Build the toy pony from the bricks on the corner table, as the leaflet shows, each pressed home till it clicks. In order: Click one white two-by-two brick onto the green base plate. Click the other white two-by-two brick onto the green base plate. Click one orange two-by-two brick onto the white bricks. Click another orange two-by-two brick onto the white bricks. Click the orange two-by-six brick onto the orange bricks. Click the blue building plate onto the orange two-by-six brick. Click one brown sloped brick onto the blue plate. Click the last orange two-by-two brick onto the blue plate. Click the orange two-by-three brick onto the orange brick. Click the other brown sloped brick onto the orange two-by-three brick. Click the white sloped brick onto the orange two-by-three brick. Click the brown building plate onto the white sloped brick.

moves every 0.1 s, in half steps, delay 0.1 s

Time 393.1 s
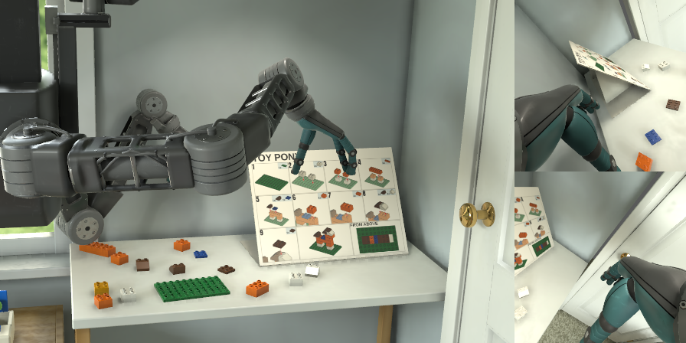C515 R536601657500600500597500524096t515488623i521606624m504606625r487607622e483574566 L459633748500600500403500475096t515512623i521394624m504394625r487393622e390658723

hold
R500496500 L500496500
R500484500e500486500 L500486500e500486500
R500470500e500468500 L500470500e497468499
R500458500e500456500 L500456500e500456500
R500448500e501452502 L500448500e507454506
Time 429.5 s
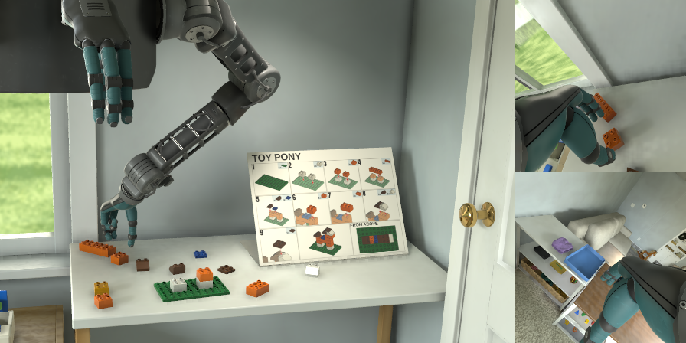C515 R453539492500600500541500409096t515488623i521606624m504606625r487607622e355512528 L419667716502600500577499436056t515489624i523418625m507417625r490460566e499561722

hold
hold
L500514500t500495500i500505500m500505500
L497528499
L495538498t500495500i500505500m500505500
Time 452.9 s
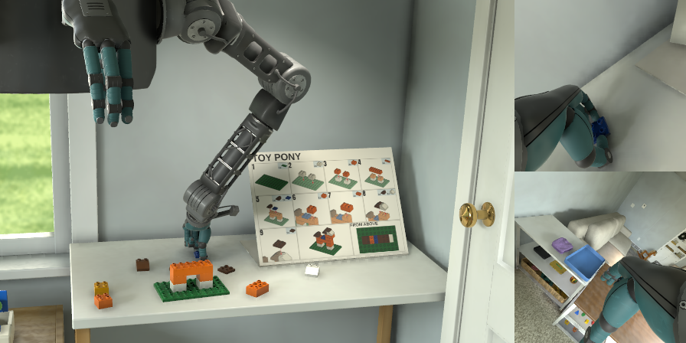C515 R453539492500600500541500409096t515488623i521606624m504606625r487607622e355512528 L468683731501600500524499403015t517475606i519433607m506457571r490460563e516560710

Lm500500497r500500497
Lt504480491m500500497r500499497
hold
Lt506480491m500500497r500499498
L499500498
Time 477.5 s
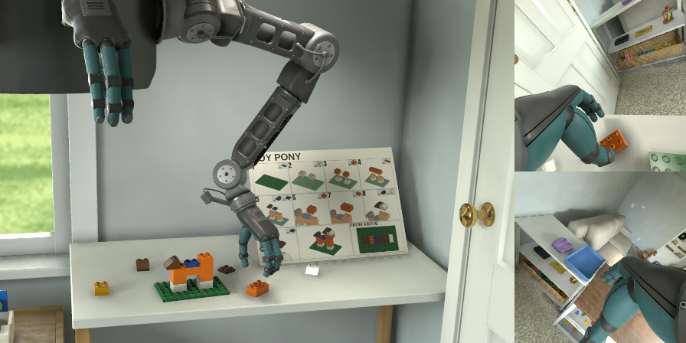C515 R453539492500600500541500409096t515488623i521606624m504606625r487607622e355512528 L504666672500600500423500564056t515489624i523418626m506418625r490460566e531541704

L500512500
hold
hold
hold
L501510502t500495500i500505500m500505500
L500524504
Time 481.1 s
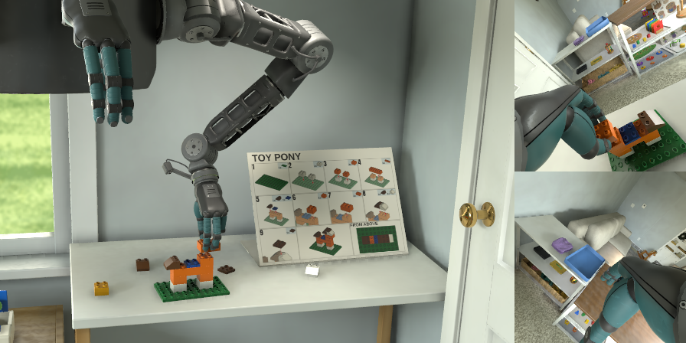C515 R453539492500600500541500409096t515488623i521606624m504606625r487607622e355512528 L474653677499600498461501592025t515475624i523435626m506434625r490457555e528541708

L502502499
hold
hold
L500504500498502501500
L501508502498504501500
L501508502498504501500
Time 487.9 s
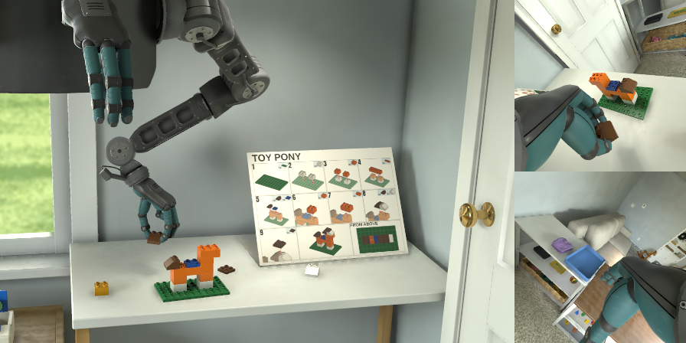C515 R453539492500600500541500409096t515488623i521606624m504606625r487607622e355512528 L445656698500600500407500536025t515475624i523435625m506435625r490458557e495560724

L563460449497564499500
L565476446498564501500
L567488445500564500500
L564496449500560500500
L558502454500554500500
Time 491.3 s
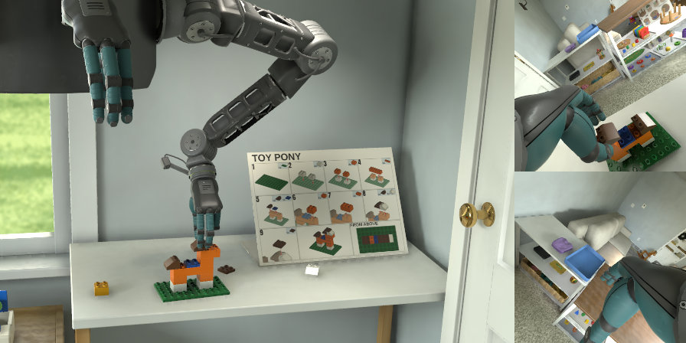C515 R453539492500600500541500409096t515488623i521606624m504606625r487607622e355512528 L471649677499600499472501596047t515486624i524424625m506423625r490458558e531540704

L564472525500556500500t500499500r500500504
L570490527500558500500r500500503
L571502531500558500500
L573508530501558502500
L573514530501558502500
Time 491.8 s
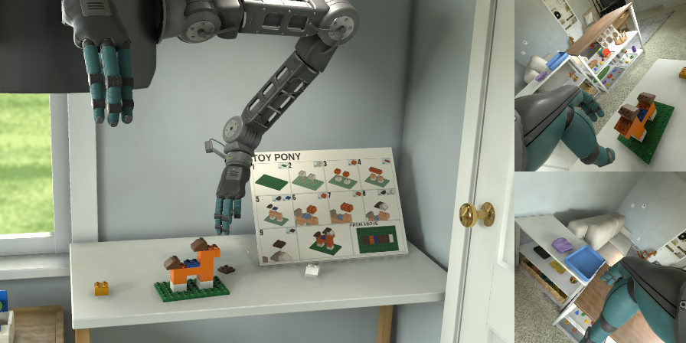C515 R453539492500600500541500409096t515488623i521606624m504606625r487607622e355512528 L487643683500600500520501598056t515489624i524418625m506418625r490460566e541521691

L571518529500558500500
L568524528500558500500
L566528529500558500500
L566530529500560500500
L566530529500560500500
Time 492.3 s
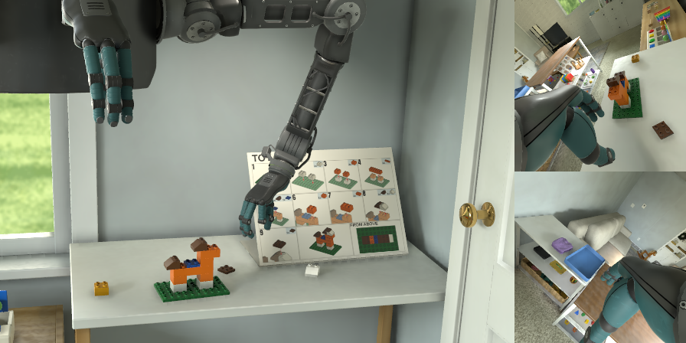C515 R453539492500600500541500409096t515488623i521606624m504606625r487607622e355512528 L506648691499600500568500573056t515489624i524418625m506418625r490460566e543516686

L566530529500558500500
L564532530500558500500
L564532530500560500500
L564530530500560500500
L565530527502558499500
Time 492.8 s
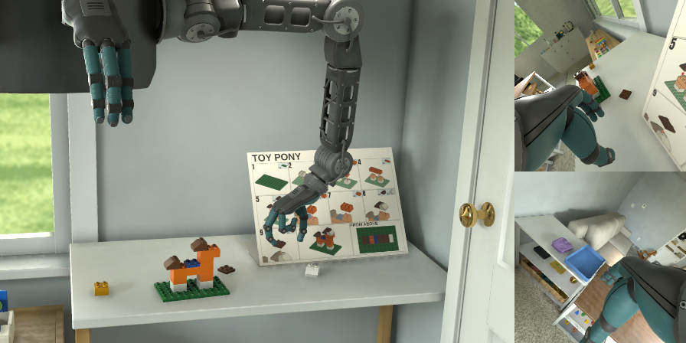C515 R453539492500600500541500409096t515488623i521606624m504606625r487607622e355512528 L524657699500600500596500527056t515489624i524418625m506418625r490460566e543522688

L562532529502556499500
L553532524499550498500
L540532519499542498500
L522528510502530499500
L508522503502518499500
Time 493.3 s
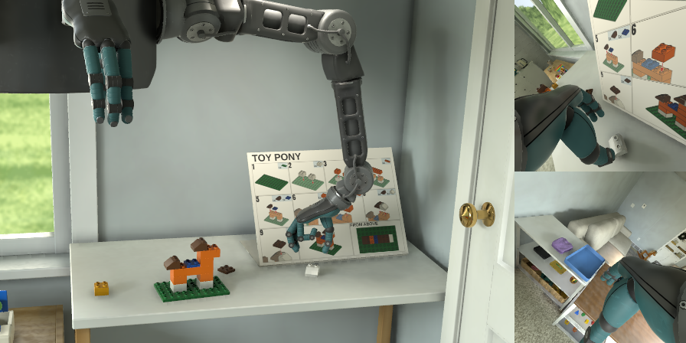C515 R453539492500600500541500409096t515488623i521606624m504606625r487607622e355512528 L539665706501600499598499480056t515489624i524418625m506418625r490460566e539532695

L502512499
L500504500
hold
hold
hold
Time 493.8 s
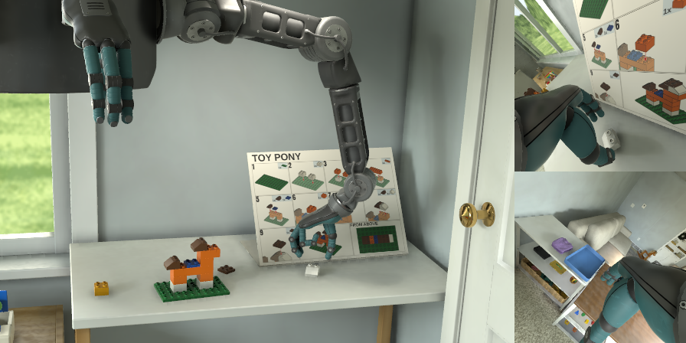C515 R453539492500600500541500409096t515488623i521606624m504606625r487607622e355512528 L541668706501600500596499472056t515489624i524418625m506418625r490460566e537535696

L499512498t500495500i500505500m500505500
L498526496
L498538495t500495500i500505500m500505500
L500540496t500496500i500505500m500505500
L499532498t500496500i500505500m500505500
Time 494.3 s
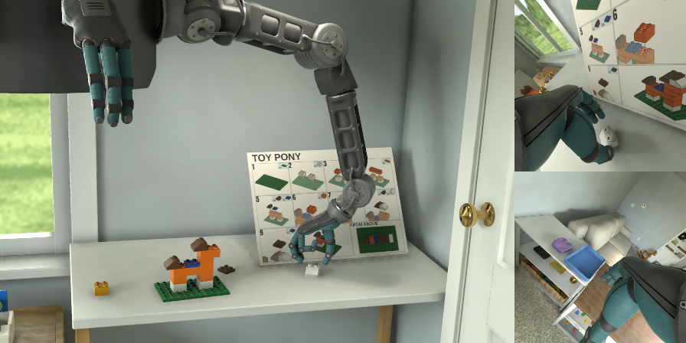C515 R453539492500600500541500409096t515488623i521606624m504606625r487607622e355512528 L540673706501600500596499473047t515484624i524422625m506423625r490460566e535541698

L499522498i500505500m500505500
Lt500496500i500505500m500505500
L500504500i500505500m500505500
Lt500496500i500505500m500505500
Lt500496500i500505500m500505500
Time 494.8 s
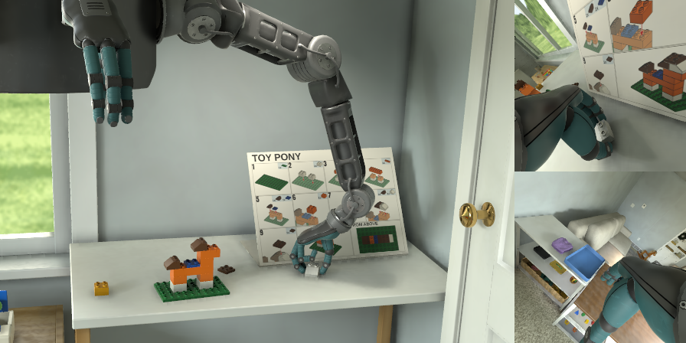C515 R453539492500600500541500409096t515488623i521606624m504606625r487607622e355512528 L540678705501600500596499473033t515479624i524431625m506431625r490460566e532547699

Lt500496500i500505500m500505500
Lt500494499i500503499m500503499
Lt502480495i499509497m500508496r500500498
Lt503467488i498514494m499514493r500500497
Lt504464486i498517494m499516493r500500497
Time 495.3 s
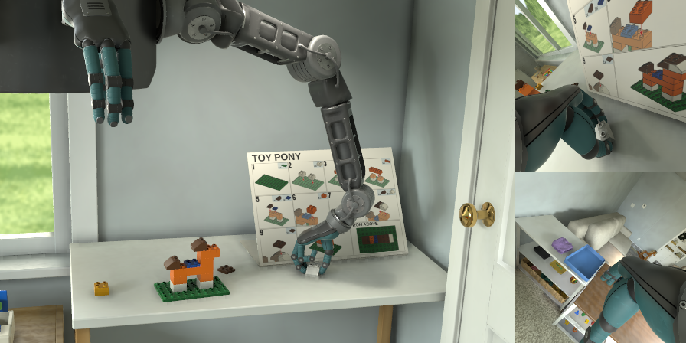C515 R453539492500600500541500409096t515488623i521606624m504606625r487607622e355512528 L540678705501600500596499473027t515477624i524434625m506434625r490460565e532547699

Lt504464486i497518494m499517493r500500497
L500496500r500500497
L499474498500496500500r500500497
L495452498500488500500r500500497
L484440494500468500500
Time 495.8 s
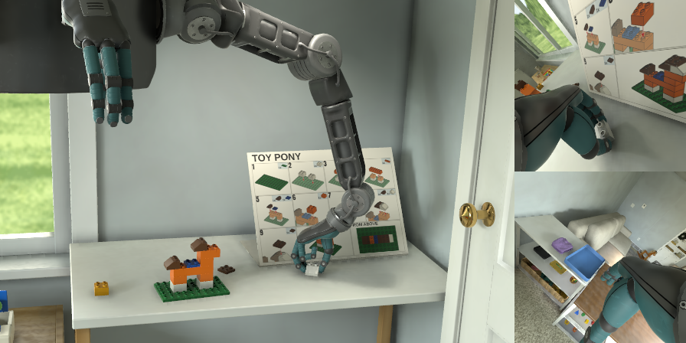C515 R453539492500600500541500409096t515488623i521606624m504606625r487607622e355512528 L540676705501600500596499474025t515475624i523434625m506435625r490460560e533544699

L468440488498450501500r500499498
L452446478498440501500
L442456474499438503500
L435462473499436503500t503465486r500499499
L435464473498436501500e513466476
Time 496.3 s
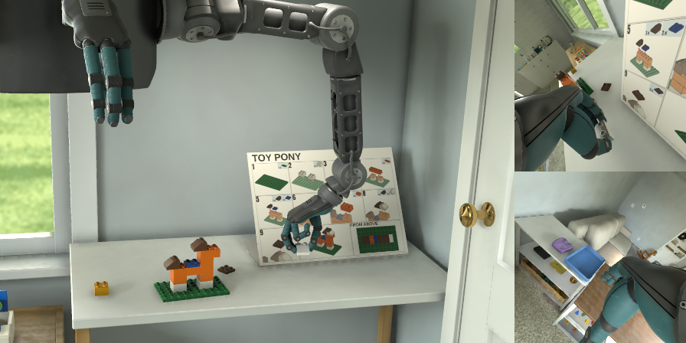C515 R453539492500600500541500409096t515488623i521606624m504606625r487607622e355512528 L530661701501600500599499516025t515475624i523434625m506435625r490459557e541526691

Re501496502 L437464474500436500500e506468484
L437464472500436500500r500499499
L437466472498436501500
L436464475498436501500
L435466473500436500500
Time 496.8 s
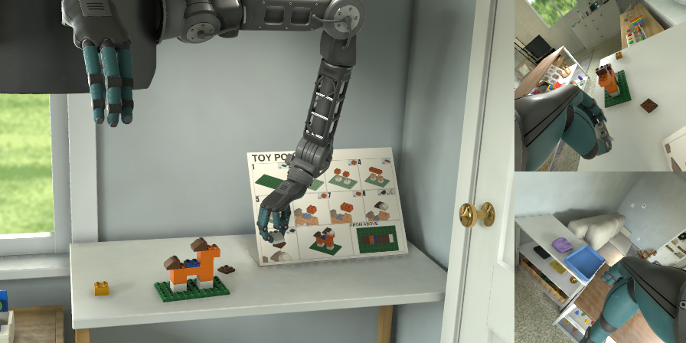C515 R453539492500600500541500409096t515488623i521606624m504606625r487607622e355512528 L513652694500600500573500569025t515475624i523434625m506435625r490457556e543518686

L435466473500436500500
L435470473500436500500
L435474473499436498500
L431482470499436498500
L429490471500438500500
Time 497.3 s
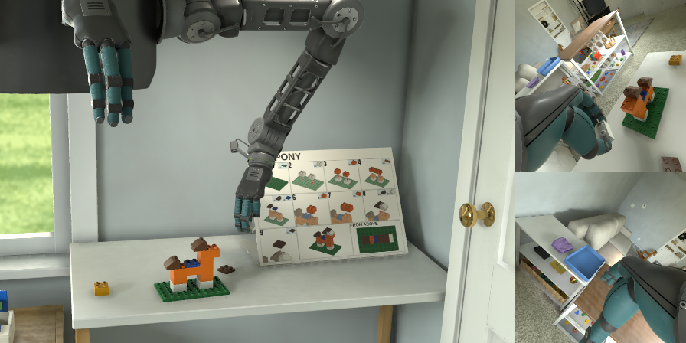C515 R453539492500600500541500409096t515488623i521606624m504606625r487607622e355512528 L495643686500600500522500598025t515475624i523434625m506435625r490457556e542518689

L430498473500442500500
L437504474500446500500
L455512483500460500500
L476520491499476498500
L491516495
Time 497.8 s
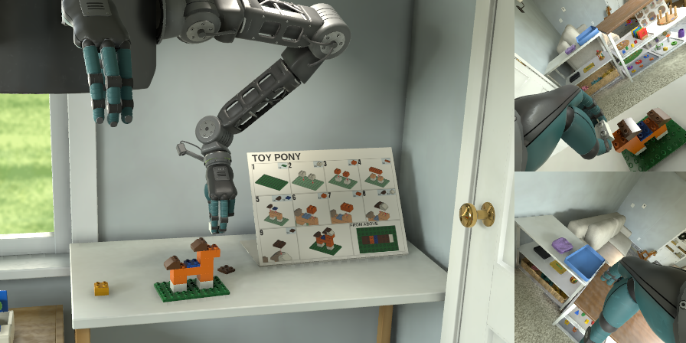C515 R453539492500600500541500409096t515488623i521606624m504606625r487607622e355512528 L478643679500600500472500596025t515475624i523434625m506435625r490457556e536532699

L498510496
Lt502466487
hold
L500500500
hold
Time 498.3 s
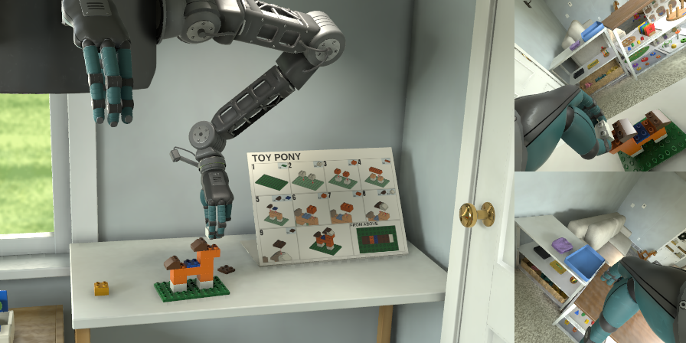C515 R453539492500600500541500409096t515488623i521606624m504606625r487607622e355512528 L477646679501600500468500595025t514475624i523435625m506435625r490457556e535535701

hold
L498506501
L497512499498498501500
L497516499
L497516499
L498516501
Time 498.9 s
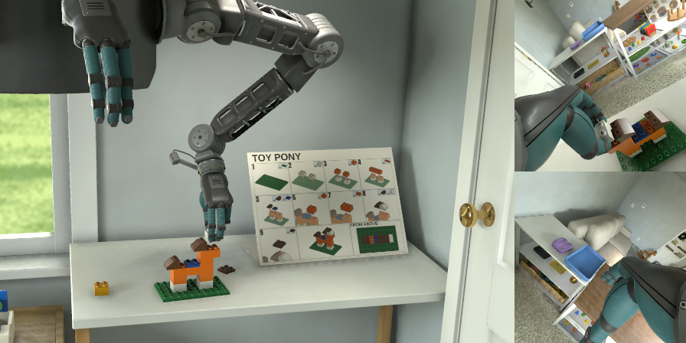C515 R453539492500600500541500409096t515488623i521606624m504606625r487607622e355512528 L477648679500600499467501594025t514475624i523435625m506435625r490457556e534537702

L498514501
L498510501
L497508499
L499506498
L500508500
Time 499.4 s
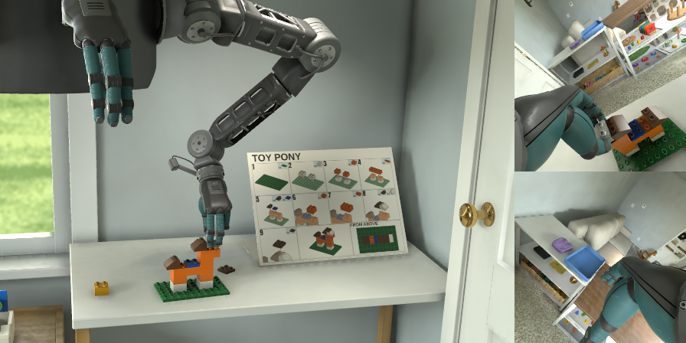C515 R453539492500600500541500409096t515488623i521606624m504606625r487607622e355512528 L476651679500600499467501594025t514475624i523435625m506435625r490457556e532539703

L500510500
L500514500
L503516501
L503518501
hold
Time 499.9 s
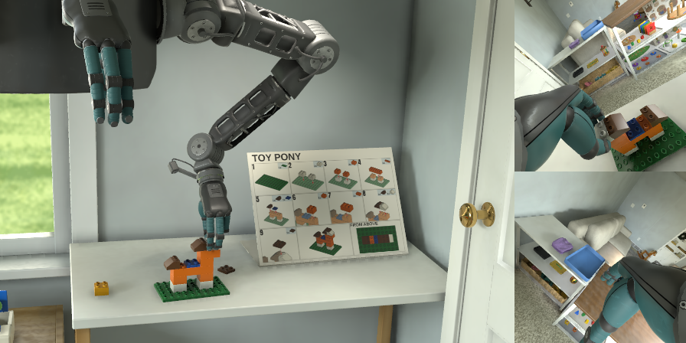C515 R453539492500600500541500409096t515488623i521606624m504606625r487607622e355512528 L477653678500600499467501594025t514475624i523435625m506435625r490457556e532541703

Lt505465486
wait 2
L500508500t502480494i499510497m500510496
L500500500t500498500i500501500m500501500
Lt500502500i500498500m500498500
L500500500t500503500i500496500m500496500
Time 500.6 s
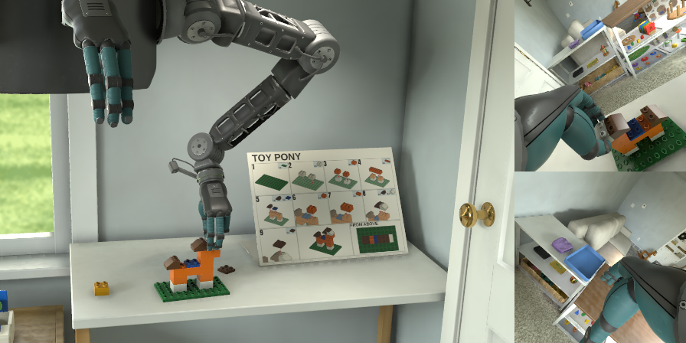C515 R453539492500600500541500409096t515488623i521606624m504606625r487607622e355512528 L477653678500600499467501594028t514477624i523434625m506434625r490457556e532540703

L500486500t500508500i500491500m500491500r500501502
L500470500t500515500i500484500m500484500r500501505
L501456502t500510500i500488500m500488500r500503506
L500452500t501504500i501494500r500502506
L500460500r500501505
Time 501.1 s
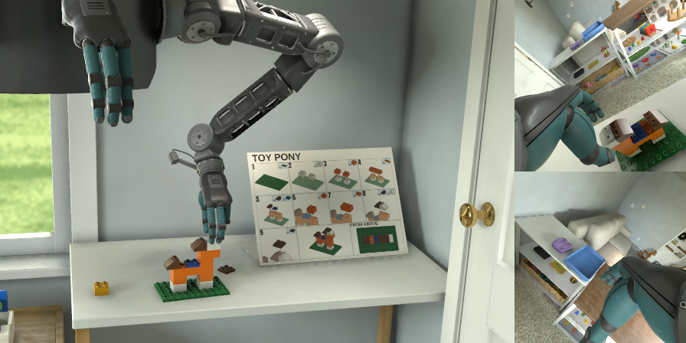C515 R453539492500600500541500409096t515488623i521606624m504606625r487607622e355512528 L477646679500600499467501594057t514490624i523418625m506418625r490460561e534537702

L500474500
hold
L500498500r500500501
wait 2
L500500500
Lt500502501i499496501m500505499
Lt500509501i497489501m499518489
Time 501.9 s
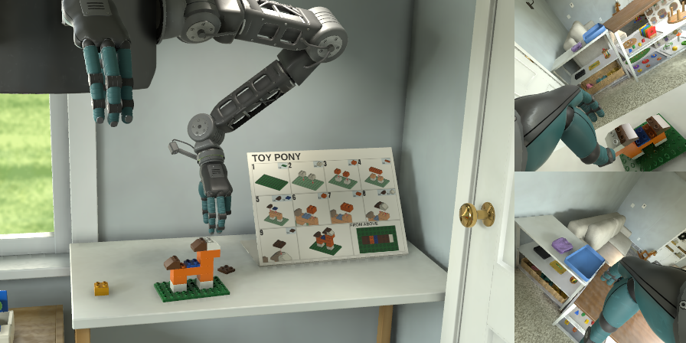C515 R453539492500600500541500409096t515488623i521606624m504606625r487607622e355512528 L476641678500600499467501594056t515489624i524418625m506417625r490460566e536533700

Lt500517500i495484500m499536468
Lt500519498i494482497m500531460
Lt500514498i494488497m501516465
Lm501504481
Lm501501492
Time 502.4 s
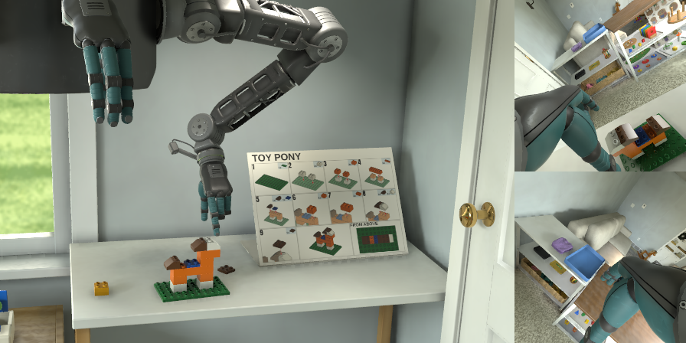C515 R453539492500600500541500409096t515488623i521606624m504606625r487607622e355512528 L476641678500600499467501594069t515510624i517396624m505456583r490460566e536533700

hold
Lm500500499
hold
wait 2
L506500517500496500500t500493502i500506502
L512502536500492500500t500484501i500518499
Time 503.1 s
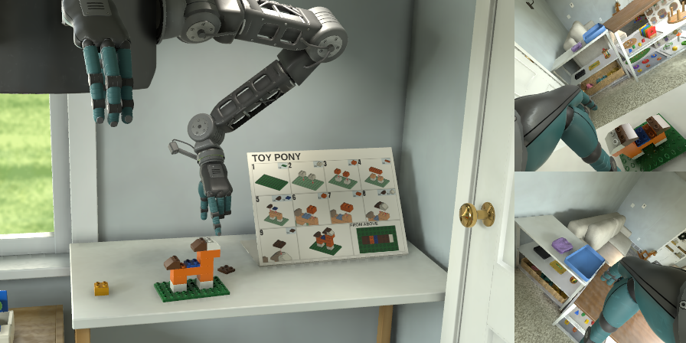C515 R453539492500600500541500409096t515488623i521606624m504606625r487607622e355512528 L477641679500600499467501594072t515512623i515394624m506457575r490460566e536533700

L522504563500486500500t500485499
L530508581500480500500t500489496i500512493
L534512592500476500500t500491491i501512484
L532520589500474500500t500489484i501511486
L525546568502474499500t500490486i500502492
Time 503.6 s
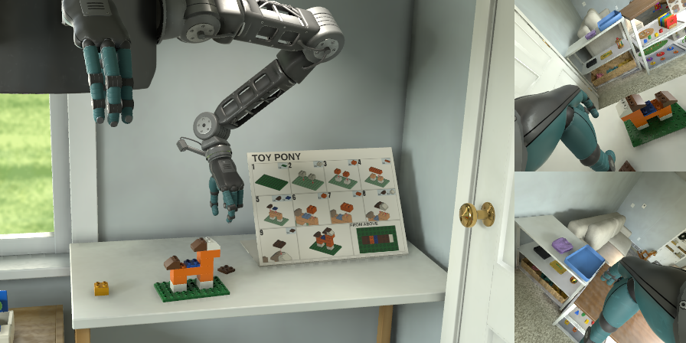C515 R453539492500600500541500409096t515488623i521606624m504606625r487607622e355512528 L484643698500600499452501588036t516490618i516421612m506457574r490460566e534533702

L516574545502476499500t500496492i500501498
L506590522502476499500t499501501i500502499
L501594506502476499500t500498502i501507498m500500498r500500499
L499586498502478499500t500497499i500502499m500500499r500499500
L499570498500484500500t501493497i500503499m500500498r500499498
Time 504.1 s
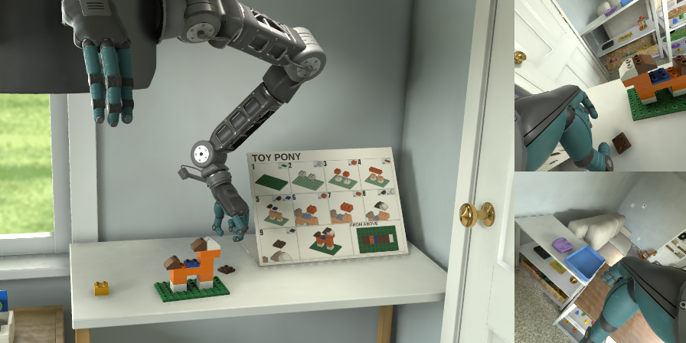C515 R453539492500600500541500409096t515488623i521606624m504606625r487607622e355512528 L486664707500600499433501574027t515483609i517427607m506457573r490460565e525546710

L500548500500490500500t501500498i500497501m500500501r500500501
L500528500502494499500
L501512497502496499500
hold
L500500500
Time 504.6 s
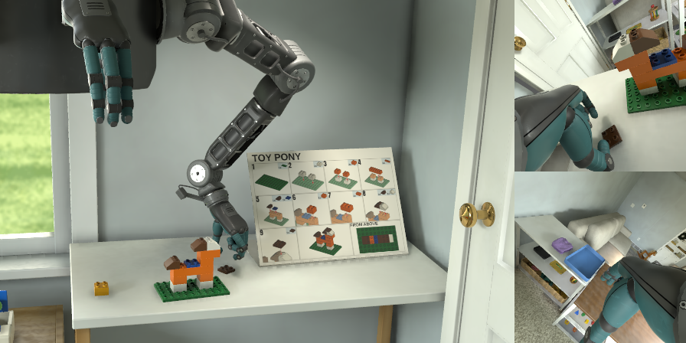C515 R453539492500600500541500409096t515488623i521606624m504606625r487607622e355512528 L487673706501600499428501569027t517482606i517424608m506457574r490460566e519553712

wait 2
L497508499
L496516500
L495526498
L497532499
L497534499
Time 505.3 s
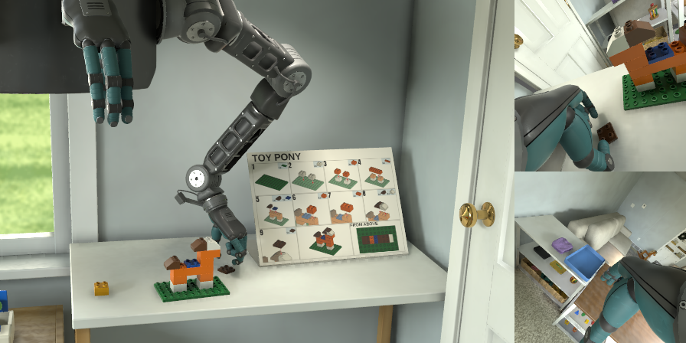C515 R453539492500600500541500409096t515488623i521606624m504606625r487607622e355512528 L486677706501600500428501569027t517482606i517424608m506457574r490460566e517556712

L497530499
L500520500
L502512499
hold
hold
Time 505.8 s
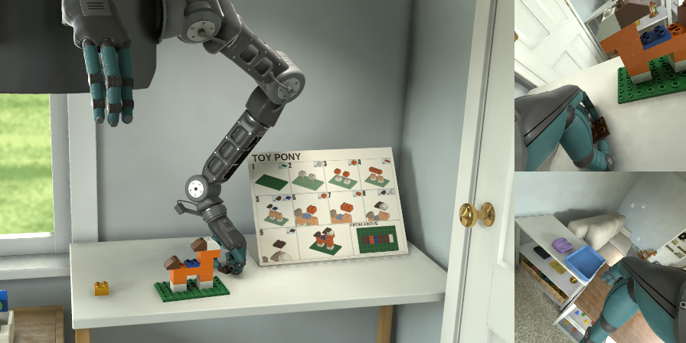C515 R453539492500600500541500409096t515488623i521606624m504606625r487607622e355512528 L486683706501600500428501569027t516482606i517425607m506457574r490460566e513560713

Lt500495500i500505500
hold
L498502501
Li500504501
Li500504501
Lt500499500i500504501
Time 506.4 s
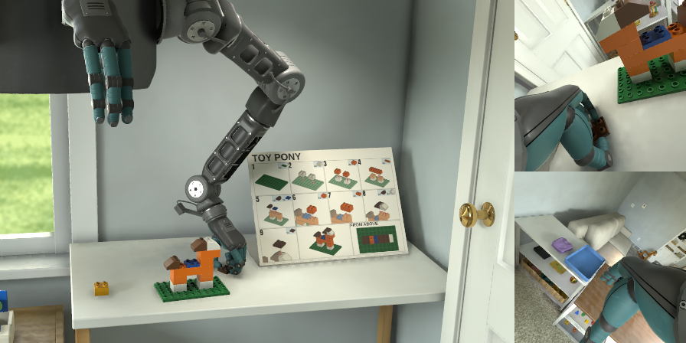C515 R453539492500600500541500409096t515488623i521606624m504606625r487607622e355512528 L486683706501600500428501569019t516477606i517430607m506457574r490460566e513560713

Lt501496500i501505500
Li500502500
L498502501501500502500t501494498i501506498m500500499r500500499
Lt501487495i502513494m500500497r500500497
Lt502481492i504519490
Lm500500497r500500497
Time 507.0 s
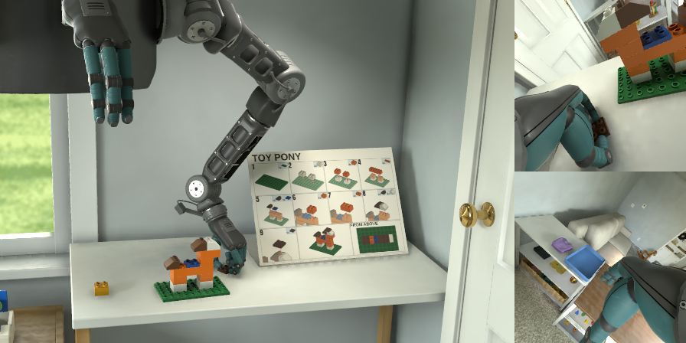C515 R453539492500600500541500409096t515488623i521606624m504606625r487607622e355512528 L486683706500600500428500569016t517475606i517433607m506456572r490460564e513560713

Lt502479491i503520490m500500497r500500497
Lm500500497r500500497
Lm500500497r500500497
hold
Lm500500497r500499497
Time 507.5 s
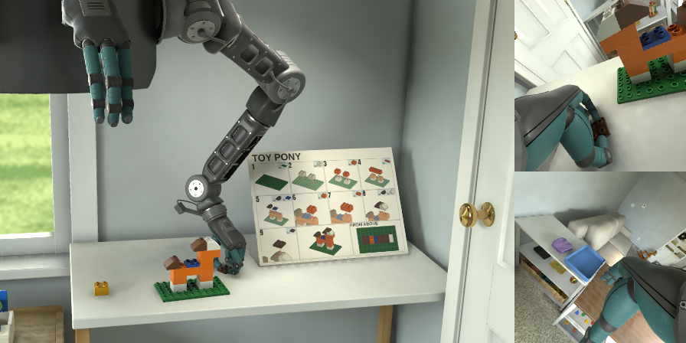C515 R453539492500600500541500409096t515488623i521606624m504606625r487607622e355512528 L486683706500600500428500569015t517475607i518433608m506456567r490460560e513560713

L500498500
L500478500m500500497r500499498
L501452502500504500500
L503422503500512500500m500499498r500499499
L503402501499518498500
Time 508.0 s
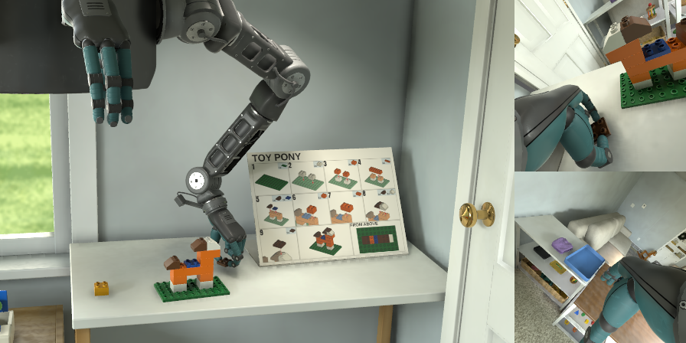C515 R453539492500600500541500409096t515488623i521606624m504606625r487607622e355512528 L486676706500600500429500571015t517475607i518433608m506456564r490458557e516556713

L502394499499522498500
L498396495500524500500
L490408474498524501500
L478428448498522501500
L465458424500522500500
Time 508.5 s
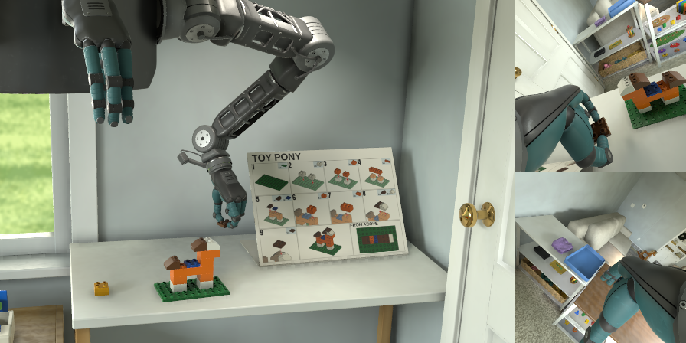C515 R453539492500600500541500409096t515488623i521606624m504606625r487607622e355512528 L484650703500600500445500584016t517475607i518433608m506455563r490458556e529539707

L460486408500524500500
L459500406498522501500
L464504417498518501500
L474510444498514501500
L486514469
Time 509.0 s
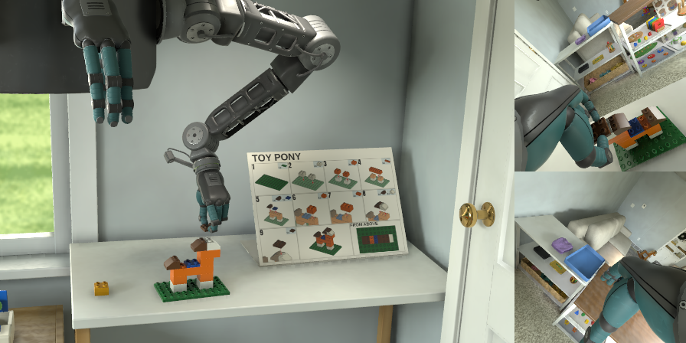C515 R453539492500600500541500409096t515488623i521606624m504606625r487607622e355512528 L475647680501600500462500592016t517475607i518433608m506455563r490458556e532538704

L496514486500504500500
L500508496
L500504500
hold
hold
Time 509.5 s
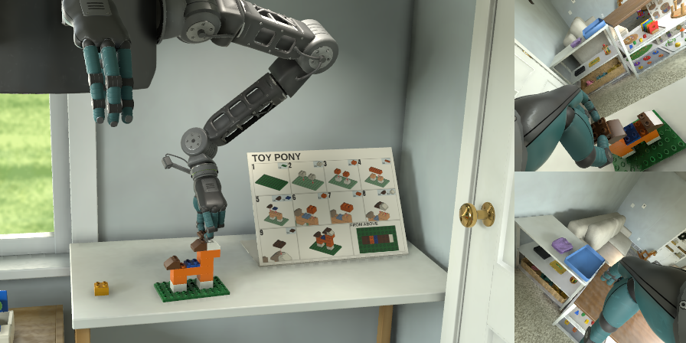C515 R453539492500600500541500409096t515488623i521606624m504606625r487607622e355512528 L474650678501600500464500593016t517475607i518433608m506455563r490458556e531540704

hold
L502504499498502505500
L502506499498506510500
L502506499500504509500
L501506502502502504500
L500508500
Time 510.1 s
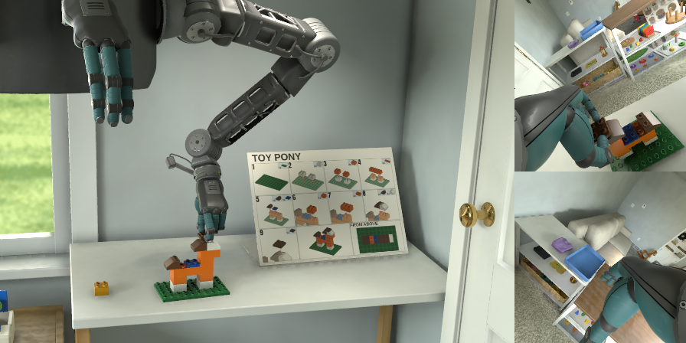C515 R453539492500600500541500409096t515488623i521606624m504606625r487607622e355512528 L474651677496600499467499594016t517475607i518433608m506455563r490458556e532539703

L500508500
L500510500
L501512502
L503514501
L503514501
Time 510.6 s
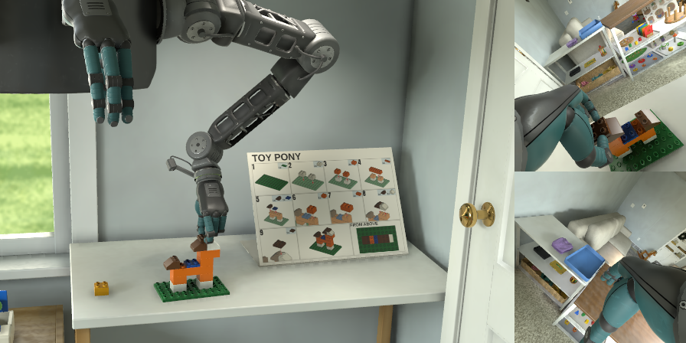C515 R453539492500600500541500409096t515488623i521606624m504606625r487607622e355511528 L474652678495600499467499594016t518475607i518433608m506455563r490458556e532540704

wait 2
L500504500t501489496i501511496
L500500500t500500501i500501500
L500500500t500502500i500498500
L500498500t500505500i500496500
L500484500t499508500i499491500m500501503r500501502
L499466503t498506500m500500506r500501505
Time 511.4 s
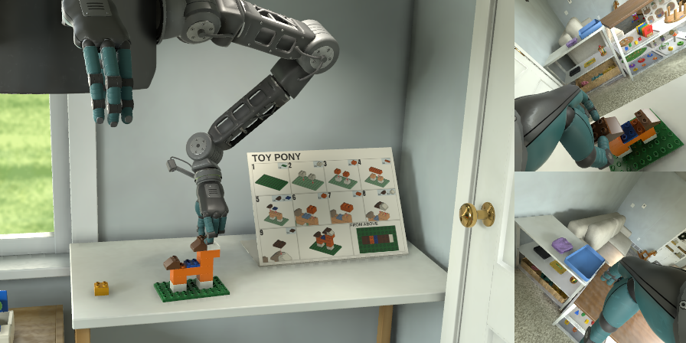C515 R453539492500600500541500409096t515488623i521606624m504606625r487607622e355512528 L474652678496600500467499594019t518478607i518431608m506455563r490458556e532540704

L498444510t499502499m500500506r500502506
L494430520m500500506r500501506
L489430538i499500500m500501505r500501505
L482438552m500500504r500500503
L481450555
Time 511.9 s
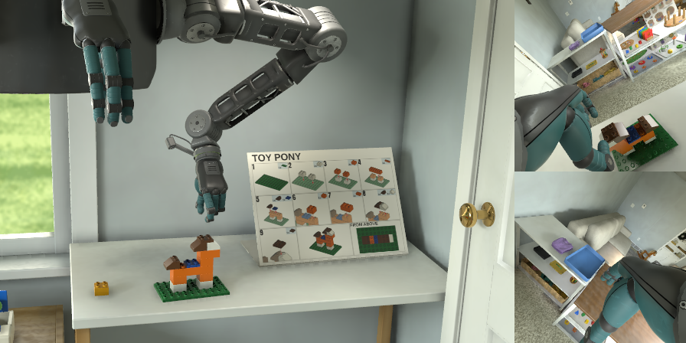C515 R453539492500600500541500409096t515488623i521606624m504606625r487607622e355512528 L472638682495600500467499594027t516482606i517424608m506456572r490460564e536532700

L484462547m500500501
L489476534
L492486521
hold
hold
